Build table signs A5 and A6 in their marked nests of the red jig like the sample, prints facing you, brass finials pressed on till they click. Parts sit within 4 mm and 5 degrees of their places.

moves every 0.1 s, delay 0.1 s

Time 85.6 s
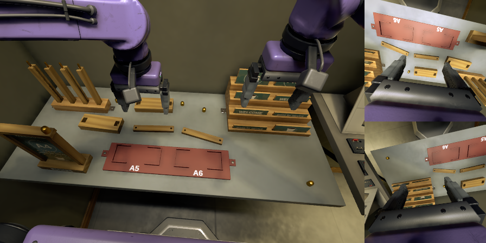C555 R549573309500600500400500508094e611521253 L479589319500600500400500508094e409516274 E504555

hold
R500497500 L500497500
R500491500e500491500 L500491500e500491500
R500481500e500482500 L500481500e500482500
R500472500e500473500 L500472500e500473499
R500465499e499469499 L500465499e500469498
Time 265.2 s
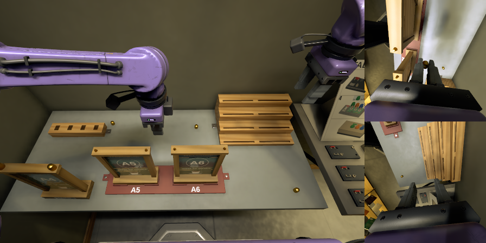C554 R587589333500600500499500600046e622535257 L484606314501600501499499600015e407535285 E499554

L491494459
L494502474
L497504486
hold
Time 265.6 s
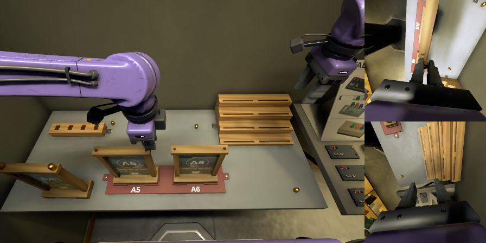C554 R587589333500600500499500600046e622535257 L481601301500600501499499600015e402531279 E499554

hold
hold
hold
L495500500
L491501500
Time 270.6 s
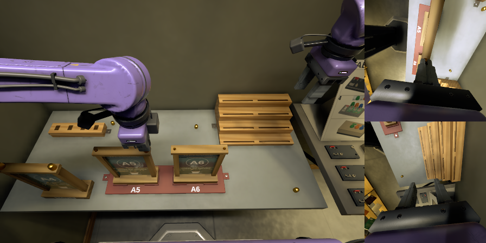C554 R587589333500600500499500600046e622535257 L478602299500600500499500600021e398532277 E499554

L500497500
L500499499
L500505500
L500512500
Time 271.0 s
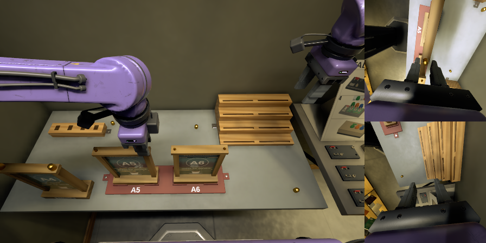C554 R587589333500600500499500600046e622535257 L478601299500600500499500600028e398531277 E499554

L500513500
L500510500
hold
hold
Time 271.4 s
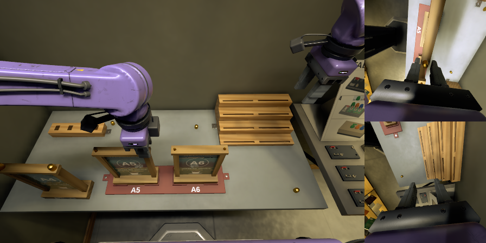C554 R587589333500600500499500600046e622535257 L478605299500600500499500600028e399532277 E499554

hold
L500500500501500500472
hold
hold
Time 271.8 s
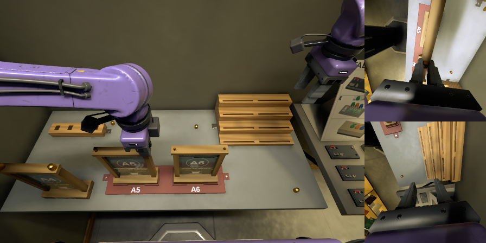C554 R587589333500600500499500600046e622535257 L478605299500600500499500600015e399532278 E499554

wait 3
L500498500
L500496500
Le498502500
hold
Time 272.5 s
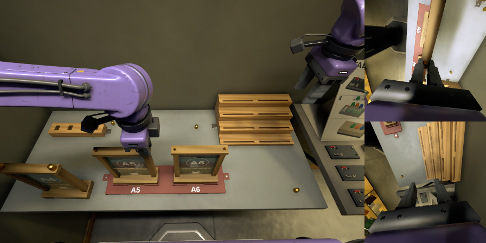C554 R587589333500600500499500600046e622535257 L478605299500600500499500600015e399532277 E499554

hold
hold
hold
L500502500
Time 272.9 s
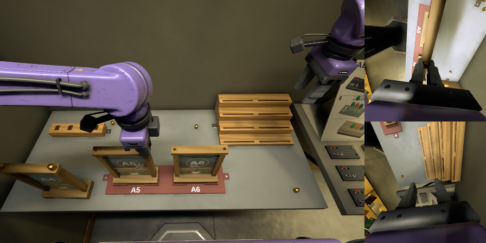C554 R587589333500600500499500600046e622535257 L478604299500600500499500600015e398533278 E499554

L500503500
L500504500
L500502500500500500519
L500501500
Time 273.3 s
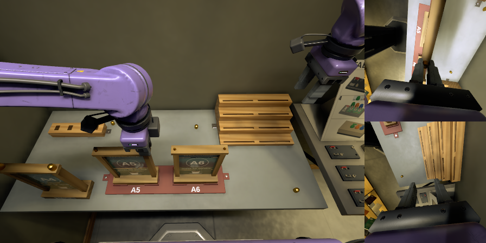C554 R587589333500600500499500600046e622535257 L478605299500600500499500600015e398533278 E499554

hold
hold
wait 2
R502511492 L495487502
R505523483e516523489 L488476504
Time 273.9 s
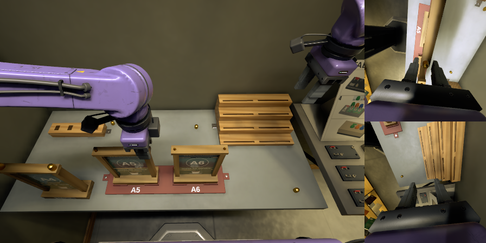C554 R587589333500600500499500600046e622535257 L478605299500600500499500600034e398533278 E499554

R509538472e527544482 L470472511
R512547464500500500497e533563476 L453478517
R514553460e532574471 L438485523
R513556458e526579467 L430490526
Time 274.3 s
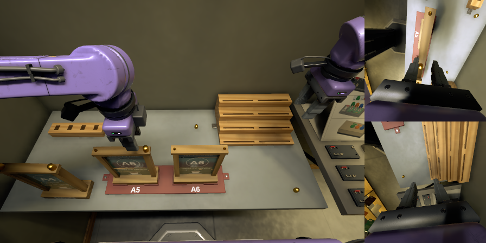C554 R589600325500600500499500600043e628545253 L469597302500600501499499600034e393533273 E499554

R513557458 L427492527
R513558457 L427493527
R514558456 L427493527
R514559456499500500497 L427493527
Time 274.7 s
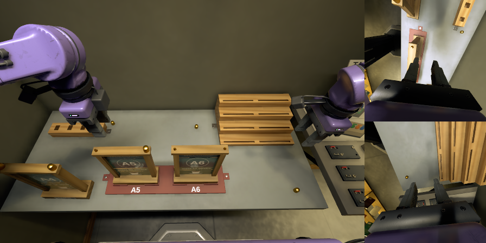C554 R594617312500600501499499600043e636569242 L448595310501600500499500600034e381542262 E499554

R514559456 L426493528e482525478
R514558456 L425493528e486522482
R514557457 L425493528e489519486
R514555458 L426493527e492515489
